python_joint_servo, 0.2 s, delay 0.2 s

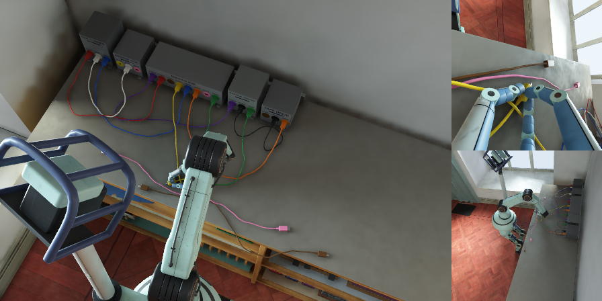R joints -6 48 103 -132 -60 82, 365 202 839, -41 61 -67, 53 76 37, 7, tips 0 -13 146, 4 2 141, -13 11 147. Torso joints 286. Base. Camera -197 -219 2512, 40 15 -90, 36 -93 0
arm.servo_j([-0.097, 0.837, 1.796, -2.308, -1.046, 1.439])
arm.gripper.move(0.007)
arm.move_thumb(0.000, -0.013, 0.146)
arm.move_index(0.004, 0.002, 0.141)
arm.move_middle(-0.013, 0.011, 0.147)
torso.move(0.286)
base.move(0.000, 0.000, 0.000)

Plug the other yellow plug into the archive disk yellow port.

arm.servo_j([-0.097, 0.838, 1.796, -2.307, -1.042, 1.439])
arm.gripper.move(0.000)
arm.move_thumb(0.000, 0.005, 0.136)
arm.move_index(-0.008, -0.005, 0.133)
arm.move_middle(0.009, -0.005, 0.131)
